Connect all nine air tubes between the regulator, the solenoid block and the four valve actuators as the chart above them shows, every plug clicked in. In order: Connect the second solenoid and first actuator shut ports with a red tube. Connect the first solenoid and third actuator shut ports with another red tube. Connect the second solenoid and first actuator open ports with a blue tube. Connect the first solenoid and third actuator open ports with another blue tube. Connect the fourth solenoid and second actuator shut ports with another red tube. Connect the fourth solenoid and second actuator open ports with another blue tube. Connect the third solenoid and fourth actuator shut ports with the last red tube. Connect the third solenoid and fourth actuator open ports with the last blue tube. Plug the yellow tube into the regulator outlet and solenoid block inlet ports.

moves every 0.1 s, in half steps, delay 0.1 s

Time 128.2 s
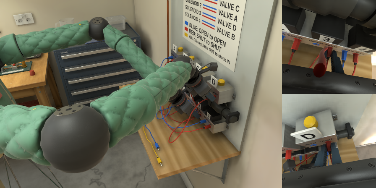C533 R560633443559577525530508405013e460566323 L553674465564576511529490405013e433583542

hold
R494494501 L496494501
R482482496 L482480498
R468464486500502500496 L464462496
R461460464500510500500e485486478 L441440488500492500500e494470507
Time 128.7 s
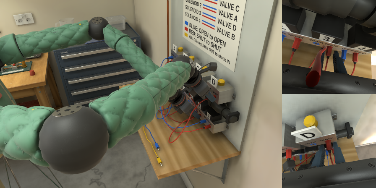C533 R559632442559577525529508405023e459566322 L552673465563577511529490405023e433582543

R461468440498518500500 L424428482500482500500e494458501
R467484421498524501500 L416418474502476500500e496452489
R475494412498526501500 L417422477502472500500e498454483
R477500413498530500500 L417424479501470502500e499456479
R474502416498532500500 L414428488501468502500e496456483
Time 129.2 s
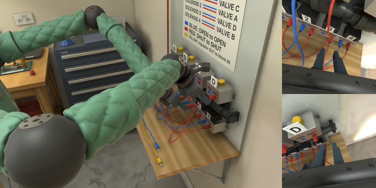C533 R550627426562577515514507401019e452562311 L534655460562576521542490410023e430568545

R467508431498534501500 L409436514501466502500e491460496
R458516449498536501500 L407452540501462502500e487470511
R451522480498538500500 L417476573501462502500e483482529
R452528505498536500500 L429498594503464503500
R454532522496532501500 L440514607503466503500
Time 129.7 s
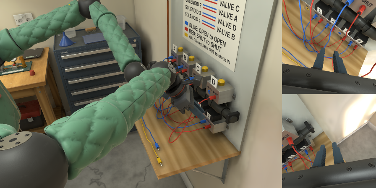C533 R542630410564577494484506402019e448563304 L512642466552576539567492427023e425556549

R453536526498532501500 L444520610501468502500e477516556
R452534528498530500500 L446522609501468502500e475514554
R451532526498530500500 L445520606501468502500e472514557
R451530528498530501500 L443520606501468502500e472520557
R452530528498530501500 L444520610501470502500e468520560
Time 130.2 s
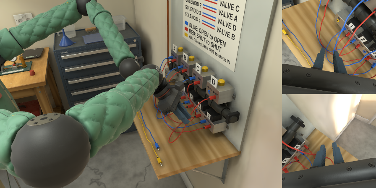C533 R531640416559577476457505410019e455563315 L498647493538577552585494448023e417557565

R452532528498530501500 L446520609501470502500e466522560
R454530528498530500500 L448518607501470502500e464520557
R455532526500530502500 L447520605501470502500e465522553
R455532525500530502500 L445520604501470502500e460522556
R453532526500530502500 L445518604500470502500e459524554
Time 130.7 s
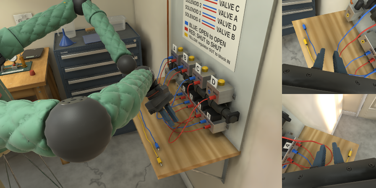C533 R519648423550577460435503424019e462565328 L485653520522577561596495472023e406559582

R453532526498530500500 L447518605500470502500e457526554
R453532526498530500500 L447520605500470502500e455526553
R455534526498530501500 L447524605501470504500e456528549
R459544525500532502500 L451534597501468504500e463536543
R460560523500534502500 L454550590500466502500e471546536
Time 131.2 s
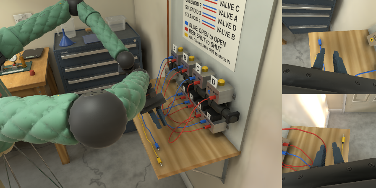C533 R508657429537577448417502444019e468571341 L472659547503577564600497498023e392563597

R472576514500532502500 L469570563500468502500e499552514
R484586507500530502500 L482584533501470502500e521558497
R494578501500524502500 L494576509501476502500e534558485
R499556498500516500500 L498556500500484500500e530546484
R497528497500508500500 L499526498
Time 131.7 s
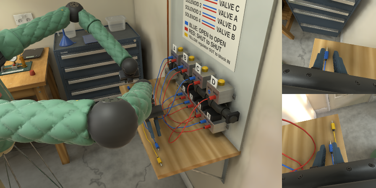C533 R502677433521577439405500468019e472584352 L465677561484577562597500525023e390575602

L495508497500498500500
hold
hold
L500498500
hold
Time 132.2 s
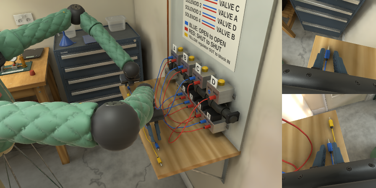C533 R502680433518577438404500472019e473586353 L465680561482577562596500528023e391577601

R500498498
R501498496 L500498498
hold
hold
hold
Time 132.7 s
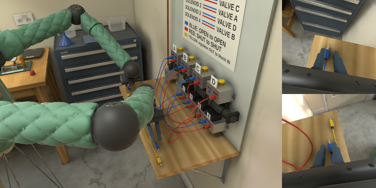C533 R502681433518577438404500472019e473586352 L465681561482577562596500528023e391577601

R500508500 L496502499
R500520500 L496506499
R500524500 L499506498
R498520500 L499502498
R500510498 L497502497
R502504499 L497508497
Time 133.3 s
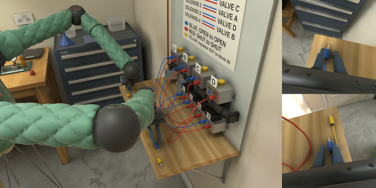C533 R503685433518576438404500472019e473589354 L465682561482577562596500528023e391578601

R502504499 L497516497
R500504500 L498522500
R498504500 L500518500
R499502498
R497500497 L499500498
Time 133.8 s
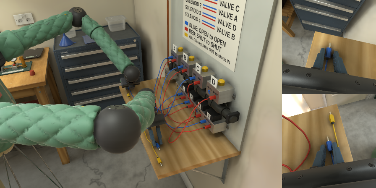C533 R503687433518577438404500472019e473590354 L465687561482577562596500528023e392581601

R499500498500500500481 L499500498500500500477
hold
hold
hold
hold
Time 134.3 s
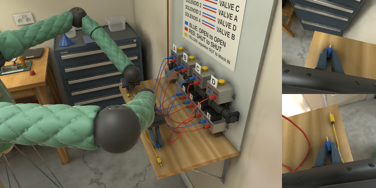C533 R503687433518576438404500472013e473590354 L465687561482577562596500528013e393581600

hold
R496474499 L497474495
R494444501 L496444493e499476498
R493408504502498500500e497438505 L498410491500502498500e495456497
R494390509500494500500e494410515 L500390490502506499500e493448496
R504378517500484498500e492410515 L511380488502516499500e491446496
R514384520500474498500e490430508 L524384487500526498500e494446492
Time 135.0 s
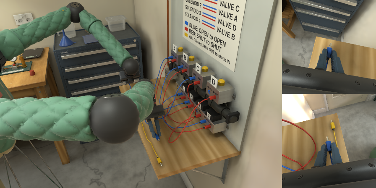C533 R502672434520577439405500469015e472578353 L465672560484577562597499526013e389572602

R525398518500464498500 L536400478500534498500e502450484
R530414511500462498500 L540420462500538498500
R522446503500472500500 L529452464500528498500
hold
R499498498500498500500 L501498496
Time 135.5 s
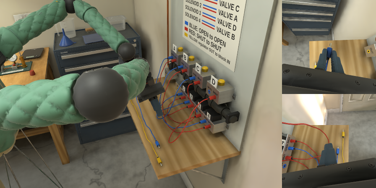C533 R508648438536577447416502445000e468562350 L473650553502577564600497499013e387559600

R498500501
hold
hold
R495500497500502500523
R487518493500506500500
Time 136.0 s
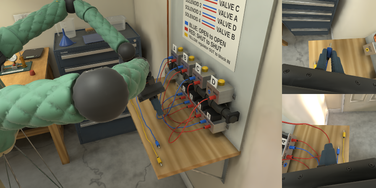C533 R508649438536577447417502445000e468562350 L473650553503577564600497499013e387560600

R478544491500512500500
R474574488500520500500
R476592488500526502500
R483602492500528502500
R491596496498526501500
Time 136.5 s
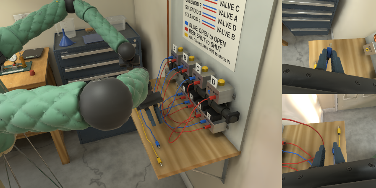C533 R503662436529577443410501456023e471571352 L473650553503577564600497499013e387560600

R494576499500522500500
R498550500500514500500e510540529
R498524500500508500500
hold
R499498498
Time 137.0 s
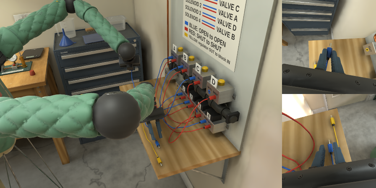C533 R503680436518576438404500472023e473582357 L473650553503577564600497499013e387560600

hold
R500500498
R502510500502498499500
R504522501502496499500
R502530499
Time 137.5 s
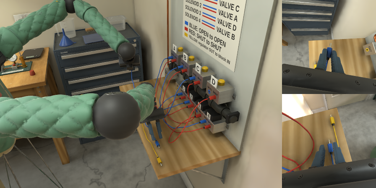C533 R503681436518577438404500471023e474582357 L473650553503577564600497499013e387560600

R500528500
R498520500
R498508500
hold
R497500497500500500477
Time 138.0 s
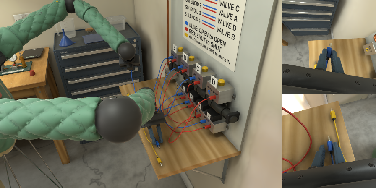C533 R503687436519577439405500470023e474586359 L473650553503577564600497499013e387560600

hold
hold
R499500498
hold
hold
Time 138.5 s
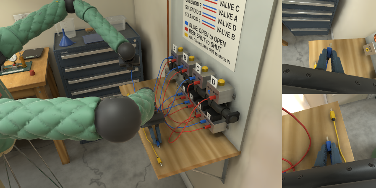C533 R503687436519577439405500470013e474586359 L473650553503577564600497499013e387560600

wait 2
R498474500
R496444501
R495410505500498500500
R494392507500494500500
R503382513500484498500e491434502
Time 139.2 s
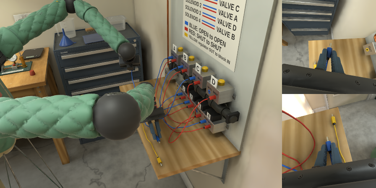C533 R503678437520577439405500470013e473581357 L473650553503577564600497499013e387560600

R512384517500474498500e489434502 L499496496
R521396517500466498500 L503496486500506500500
R526412512500464498500 L511498472500510500500
R531430501500462498500 L522496450500518498500
R531446491500460498500 L529494429500526498500e544498463
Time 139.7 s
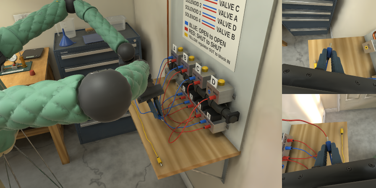C533 R507651441534577446414502448013e469564353 L474650551505577564600497495013e388560599

R533460483500460498500 L535492412500534498500e550496454
R532466479502458499500 L541490401499538498500e553496449
R532472477502460499500 L544492397499538498500e553502449
R533474475502460499500 L545492393499540496500e553504447
R533474475502460499500 L543492393499540496500e551506446
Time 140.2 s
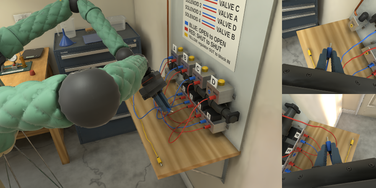C533 R515641437552577462438503422013e464558340 L484648529524577560595496468013e399557588

R530476476502460499500 L543492395499540498500e547506449
R530474476502460499500 L545492395497542497500e545508449
R530474476500460498500 L544492397497542497500e542510450
R530474478502460499500 L542492399497540497500e540512452
R532474479502460499500 L542492397497540497500e541514448
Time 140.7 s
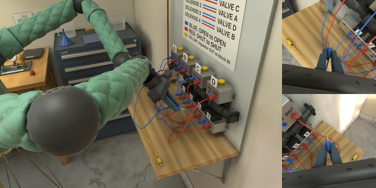C533 R524635431562577484469505405013e457557322 L496647502545576546577493437013e409556575

R532474477502460499500 L544492397497540497500e538514449
R532474479502460499500 L546494398497542497500e538520451
R532476487502458499500 L550502401497542497500e538524449
R533482501502460500500 L558514411497540497500e538534453
R531492528502466500500 L567540440498532500500e538552460
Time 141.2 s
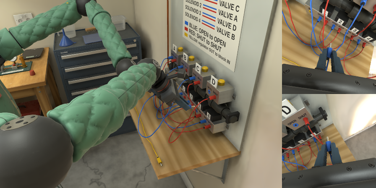C533 R533630425564576508505507400013e449560307 L508647475559576526550491414013e418557563

R527502553502476500500 L575564470498524500500e536568467
R522510575500482500500 L576582499498518500500e533578475
R517516584500488500500 L570586516499512498500e528576478
R514514581500492498500 L566582526499506498500e526576477
R514512573500494498500 L560574524499504498500e524572475
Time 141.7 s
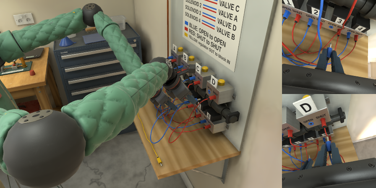C533 R540631438560577522526508404013e454560315 L527663467563576513531490405013e425571556

R521508550 L553548520500504500500
R528502529500498500500 L541520518
R520498513 L524504512
hold
hold
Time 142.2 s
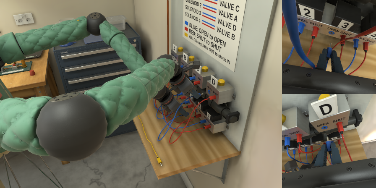C533 R547634450560576524529508405013e459561325 L540675471564576511528490405013e429580553

R496494501
hold
hold
R497496503
R495496503 L495496503
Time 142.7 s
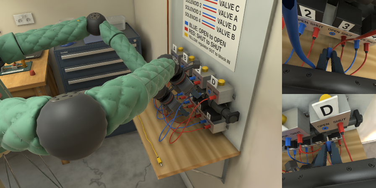C533 R547634450560576524529508405013e460561325 L540675471564576511528490405013e428580553

hold
hold
hold
hold
R511494507 L511496507
R524494510 L524494510
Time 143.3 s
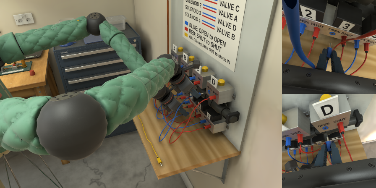C533 R546634450560576524529508405013e460561325 L540674471564576511528490405013e428580553

R528494513 L532494512e511518478
R524496510 L528494511e511516478
R517494506 L519494506e511518480
R511494505500500498500 L511496505e508516483
R507496506 L507496504e510520482
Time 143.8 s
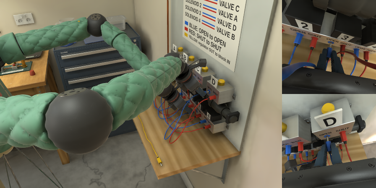C533 R553633452560576524529508405013e461561329 L547674474563577511528490405013e429581551

R507496504 L509496506
R505496503
hold
L501496502
hold
R503496503
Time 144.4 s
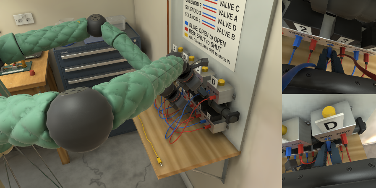C533 R554633452560576524529508405013e462562330 L548674474563577511529490405013e430581550

R509496504 L509496504
R515496508 L515496508
R519496508e514506530 L521496509
R522496509 L524496510
R521496507
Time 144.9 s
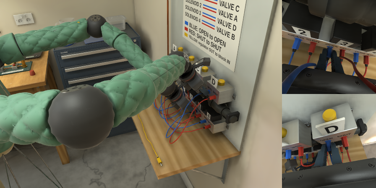C533 R557633453559577524529508405013e463562332 L550674475563577511529490405013e430582550

R513496505
R505496503 L505496503
R498496500 L498496501
R496496499 L496496501
L496496501
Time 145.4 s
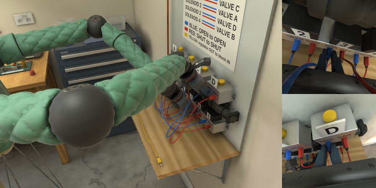C533 R557633453560576524529508405013e463561333 L551674475563577511528490405013e430583550

hold
hold
R498496501500500500510 L498496501500500498510
hold
hold
L496496501
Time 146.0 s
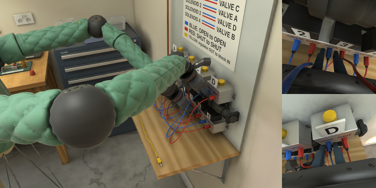C533 R557633453560576524529508405023e463561332 L551674475564576511528490405023e430582550

R486486497 L486486499e504502491
R471468491 L472468498e498488501
R459460480 L451446491e491474512
R457466465 L429432486e488466518
R460480452 L419422479e483456521
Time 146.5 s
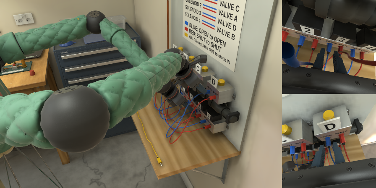C533 R551628450560576524529508405023e460559328 L544667473564576511528490405023e428577553

R464490444 L417422479e484454515
R468498443 L417426477500498502500e482454514
R466502441500502500500 L414426480e480454516
R462506444500510500500 L408434497500490502500e479460518
R453514446498520500500 L403446519501480502500e477462521
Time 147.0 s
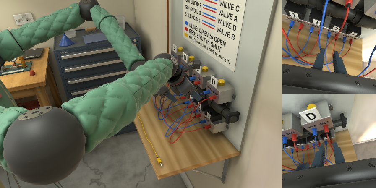C533 R543627436560576524528508404023e453560313 L523648468564576511529490405023e422562560

R449524453498528500500 L408466544501470502500e479474522
R451532464498536501500 L420492563502464500500e482488523
R456536475498538501500 L433512575501460502500e489506522
R459536482496540499500 L443520579503458503500e494512519
R461536483496540499500 L447524580503458503500e494516519
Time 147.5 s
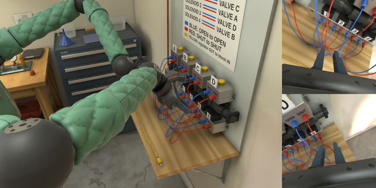C533 R531635425564576505500507400023e450561308 L502644481558576529555491417023e415554567

R461534483498540500500 L449524578503460503500e493520521
R459534482498540501500 L447524580501460502500e490520524
R458534484498540501500 L447522580501460502500e491520522
R458534484498540501500 L447522580501460502500e488520526
R459534482498540501500 L447524580501458502500e488524526
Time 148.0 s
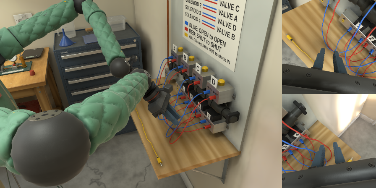C533 R522644421562576481466505406023e454562314 L490651501543576548580493440023e410556574

R461534483498538501500 L449522578501460502500e488526526
R461534483498538501500 L449522577501460504500e485526531
R461534483498538501500 L449522578501460504500e482526533
R461534483498540501500 L447522578501460502500e480528534
R461538483498540501500 L447524576501460502500e480530532
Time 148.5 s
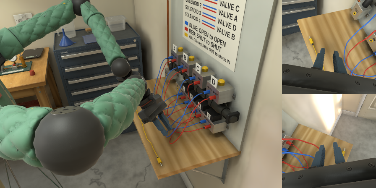C533 R512654416551577461436503423023e459566321 L477657521521577560596496472023e404560584

R462538485498540501500 L453528571501460502500e483532531
R466546486500540502500 L458536564501460502500e491538522
R472552487500540502500 L463544555501460504500e495544519
R479562491500538502500 L472556541499462504500e506552508
R488568497498536501500 L484564523500464502500
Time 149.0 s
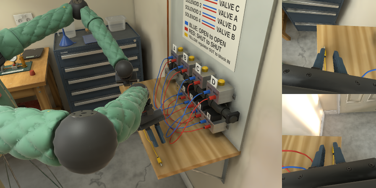C533 R504667412533577445413501450023e463573327 L466667537497577564600499507023e399568592

R494566499498532501500 L491566510500468502500
R498552500500524500500 L498552501500476502500
R498532500502514500500 L498532500500486500500
L496512499500494500500
hold
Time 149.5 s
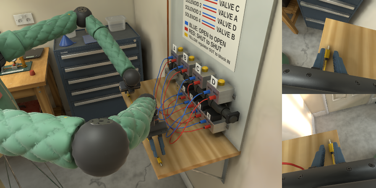C533 R504681412519577439405500470023e467583333 L465681540482577562596500528023e402579591

R496494501
hold
hold
hold
R500498500 L499498498
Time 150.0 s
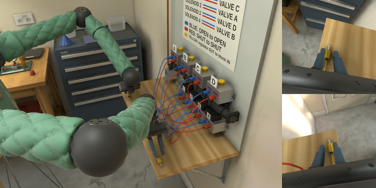C533 R504680412519577439405500470023e467584333 L465680540482577562596500529023e402579591

L499498498
hold
hold
R498508501498504500500 L498508501
R496522501498506500500 L497520503e513514489
R496530501 L499530504
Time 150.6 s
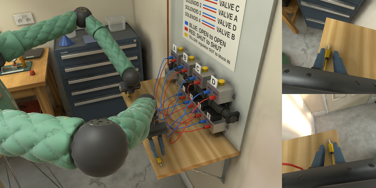C533 R504681412519577439404500471023e467584334 L466681539482577562596500528023e403580591

R498526501 L500526502
R498516501 L496518499
R498508501 L496508501
L498500501
hold
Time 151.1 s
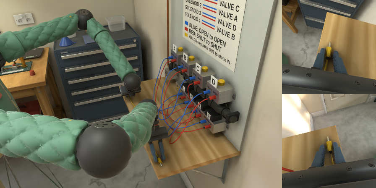C533 R504687412518576438404500472023e468587336 L466687539482577562596500528024e404582590

hold
R498500501500500500477 L498500501500500500477
hold
hold
hold
